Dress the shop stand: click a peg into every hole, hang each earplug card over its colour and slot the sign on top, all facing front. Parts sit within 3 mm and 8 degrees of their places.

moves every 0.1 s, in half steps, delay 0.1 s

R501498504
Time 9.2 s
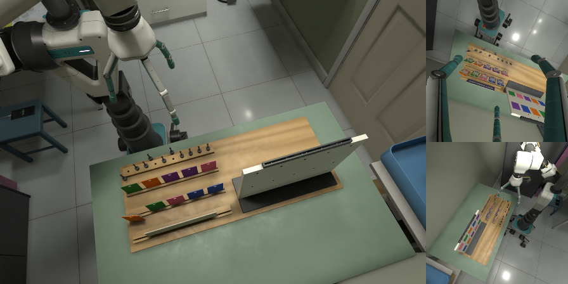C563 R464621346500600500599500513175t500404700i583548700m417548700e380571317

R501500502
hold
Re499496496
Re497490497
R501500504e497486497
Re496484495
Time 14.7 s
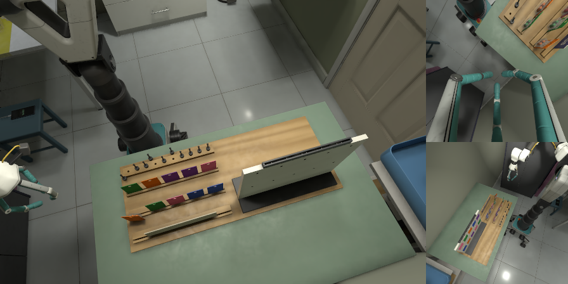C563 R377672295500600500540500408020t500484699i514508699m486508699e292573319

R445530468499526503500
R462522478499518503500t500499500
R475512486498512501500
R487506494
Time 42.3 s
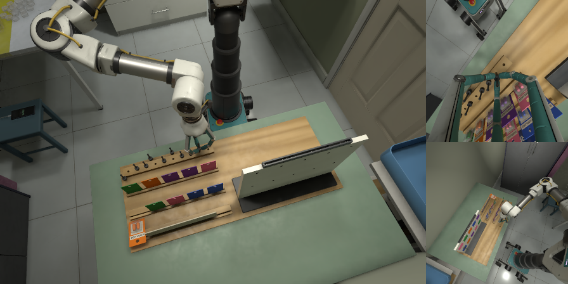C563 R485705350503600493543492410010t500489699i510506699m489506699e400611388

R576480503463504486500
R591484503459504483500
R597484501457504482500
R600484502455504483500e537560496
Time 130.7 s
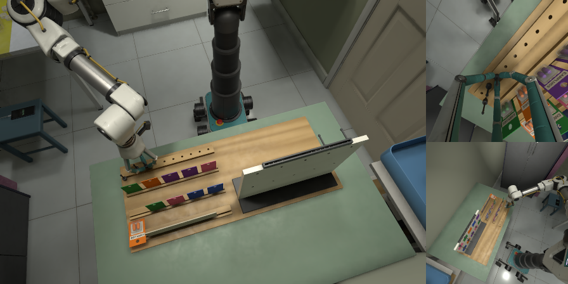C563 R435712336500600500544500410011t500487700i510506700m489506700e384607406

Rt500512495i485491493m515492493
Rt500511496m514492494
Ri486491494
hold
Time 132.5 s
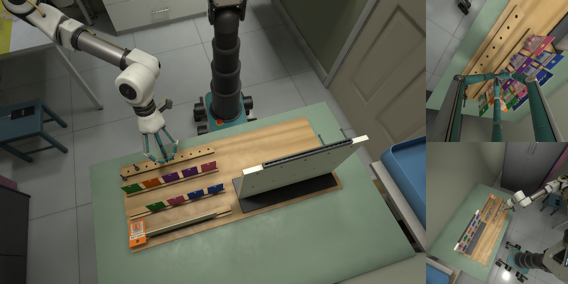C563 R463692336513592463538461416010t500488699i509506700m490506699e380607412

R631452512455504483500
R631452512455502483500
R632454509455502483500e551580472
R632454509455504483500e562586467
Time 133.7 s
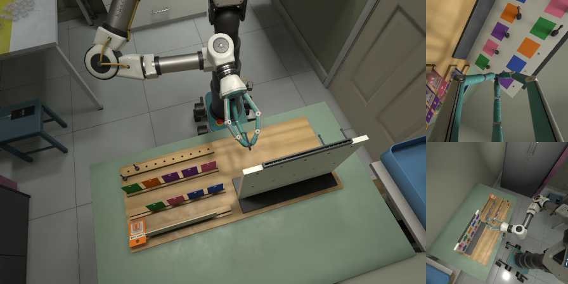C563 R530667336528535411513406467010t500488699i509506700m490506699e424650397

R618464506460504485500e613542487
R600468504465502488500e596530489
R582472501472502489500e578520491
R560482488477500492500e554508490
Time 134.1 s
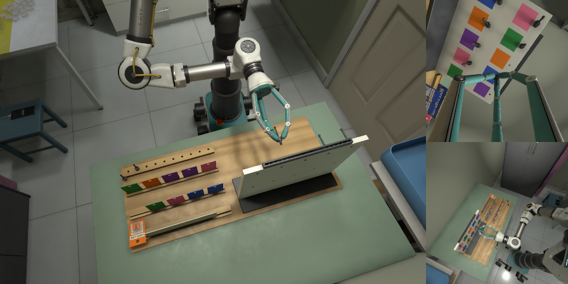C563 R549660336528512405504401489010t500488699i509505699m490506699e442656395

R541490473482500492500e534498487
R523496465488500496500
R514498469
R507496480
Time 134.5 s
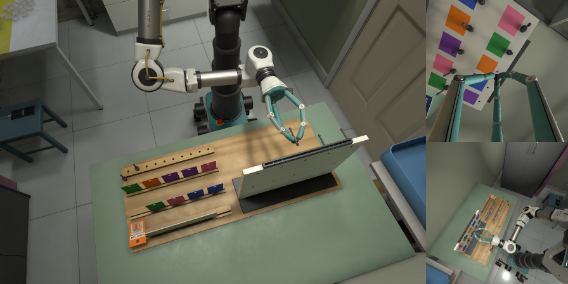C563 R556658332527501404500400499010t500488699i509505699m490506699e447656393

hold
hold
hold
hold
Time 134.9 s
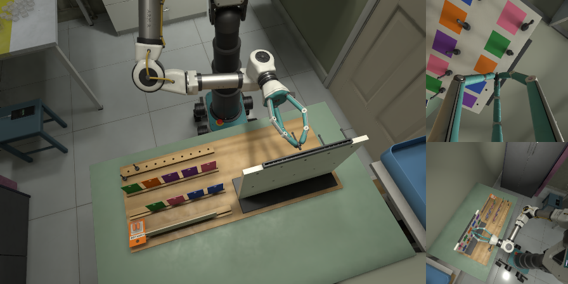C563 R556657330527501404500400499010t500488699i509505699m490506699e448656392

hold
hold
R501500504
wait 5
R505498496
R506498489
R507496484
R508496486
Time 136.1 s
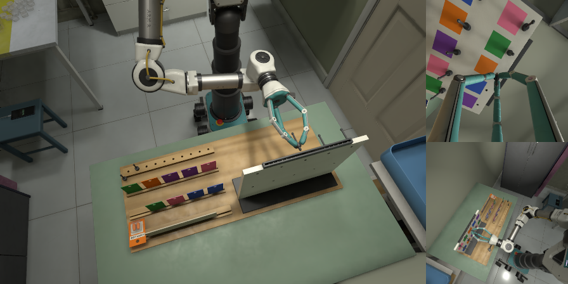C563 R557658329527501404500400499010t500488699i509505699m490506699e448655392

R506496489
R507498491
R505498492
R505498492
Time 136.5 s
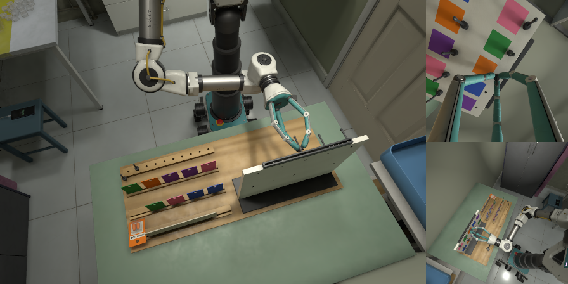C563 R557658327527501404500400499010t500488699i509505699m490506699e449655392

R503498492
R504498494
R503498497
hold
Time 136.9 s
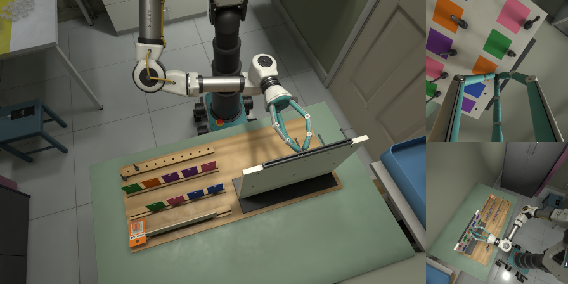C563 R558658325527501404500400499010t500488699i509505699m490506699e449655391

hold
R502498495497498499500
R505498490
R506498487e496490491
R506498487e500490489
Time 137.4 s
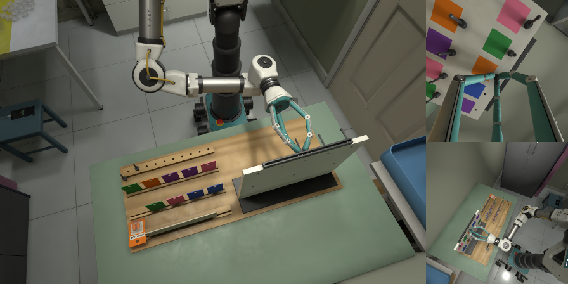C563 R558658324528500404499400500010t500488699i509505699m490506699e449654391

R505498490498500501500
hold
R504498494
R504498499
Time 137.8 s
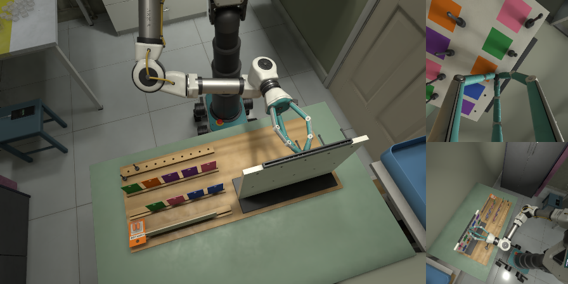C563 R558658323528499404500400501010t500488699i509505699m490506699e449654390

R501498504
hold
R501498504
hold
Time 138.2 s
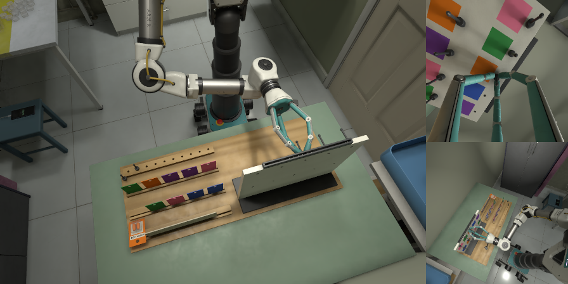C563 R558658323528499404500400501010t500488699i509505699m490506699e449654390

hold
Rt500505498i493495497m506496497
Rt500501500i500500501m500500501
Rt500499500i501500500m499500500
Rt500499500i501501500m499501500
Rt500498499i502501499m499501499
Rt500497500m498501500
Rt500496500i504503500m496502500
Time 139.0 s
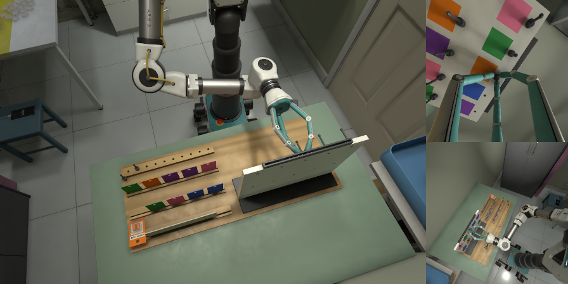C563 R558658323528499404500400501016t500484699i512507699m488507699e449654390

hold
Ri503502500
hold
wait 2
R499498513
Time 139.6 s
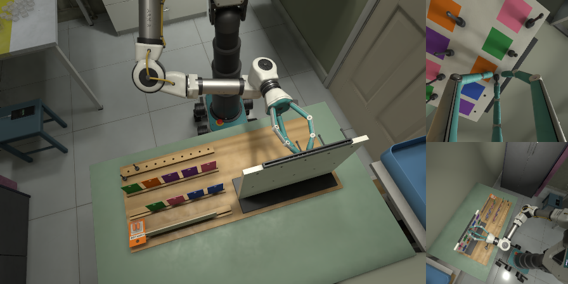C563 R558657323528499404500400501024t500482699i516509699m484509699e449654390

R497498525
R490498547
R484498560503500501500e483512517
R480498565508500503500e477510518
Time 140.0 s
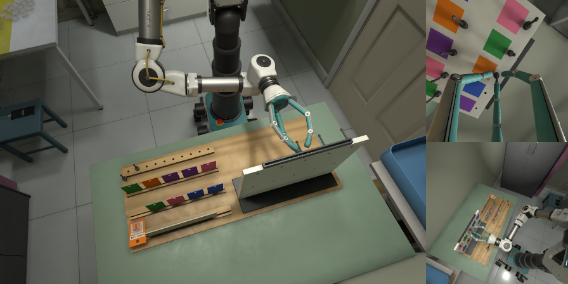C563 R556658329528499404500400500024t500482699i516509699m484509699e447655392

R475498559513498506500
R460502541518498508500
R440508521523498508500
R412512506528498511500e407474510
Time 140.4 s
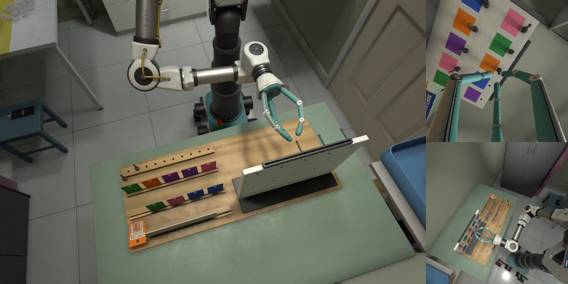C563 R550659336529510405504400491024t500482699i516509699m484509699e441656395

R393518500533498513500e386458510
R379520497538498515500e371442511
R372522496541496517500e365432517
R367522495542496516500e364420524
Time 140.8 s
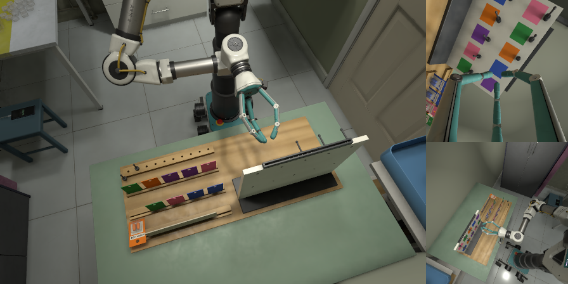C563 R531664336529532410512405471024t500482699i516509699m484509699e421648397

R366524496542496516500e366410530
R366522496542498516500e372398534
R367524495543498518500e380390538
R367522493543498518500
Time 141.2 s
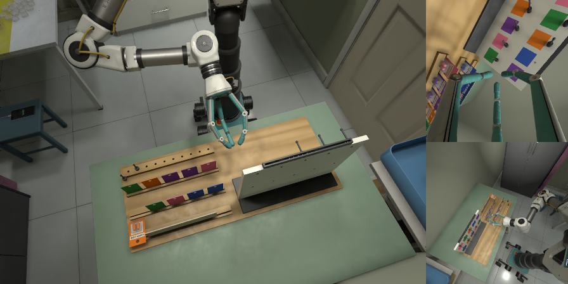C563 R507670335527555421521417449024t500482699i516509699m484509699e399632402

R369524493545496517500
R367524493545496517500
R367526493545496517500
R366528491543498518500
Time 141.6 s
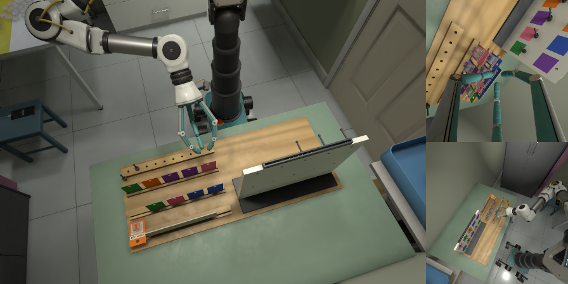C563 R484676335522576439531435430024t500482699i516509699m484509699e384614410

R368528491543498518500
R368528491545498517500
R368526491544496515500
R368528491544496515500e484454515
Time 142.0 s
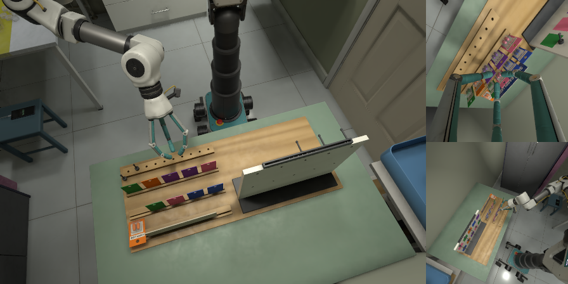C563 R461682334514590460537457417024t500482699i516509699m484509699e377602416

R370528492542496516500e493464503
R378526493542496516500
R388526494540498515500
R404522494533498513500
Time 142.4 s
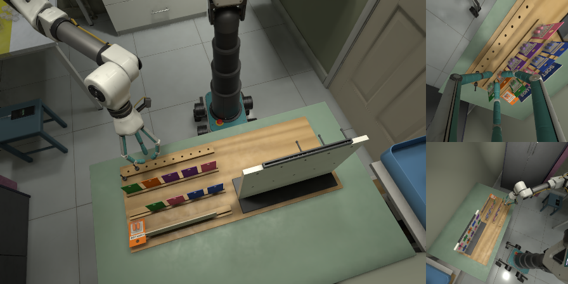C563 R439688333507598483542482411024t500482699i516509699m484509699e377598415

R423522495528498513500
R450528498521498511500
R474538499518498508500
R490542502
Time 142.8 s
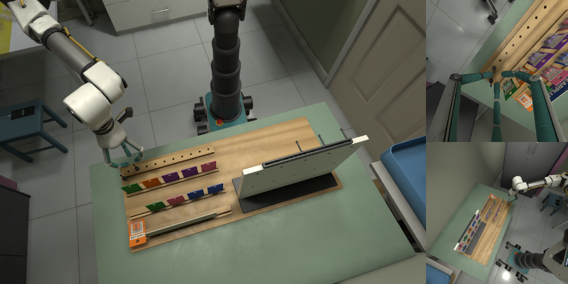C563 R427693333501600498544497410024t500482699i516509699m484509699e379599411

R499536503
R501520502501500502500
hold
hold
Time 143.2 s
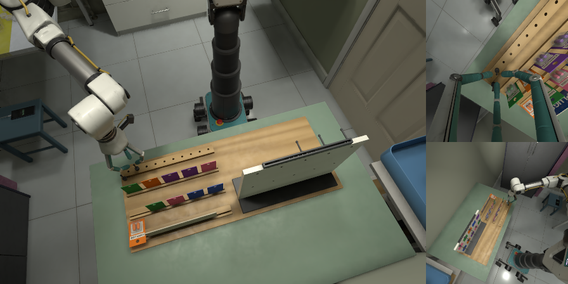C563 R427698333500600500544500410024t500482699i516509699m484509699e380601409

hold
hold
R501504504
R501514504
R501530504
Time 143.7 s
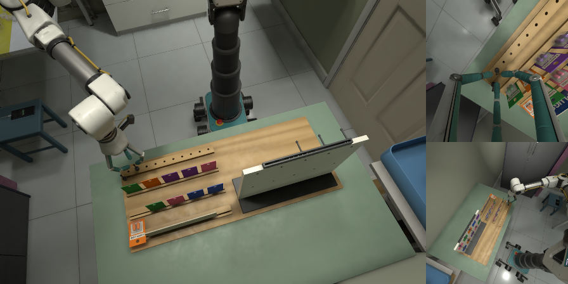C563 R427699334500600500544500410024t500482699i516509699m484509699e381601409

R501544502
R501554502
R501556502
R501546504
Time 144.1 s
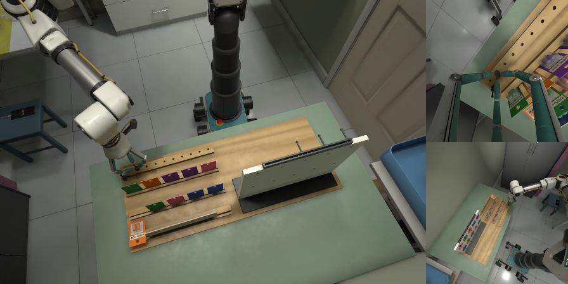C563 R427708334500600500544500410024t500482699i516509699m484509699e382605408

R501532502
hold
hold
hold
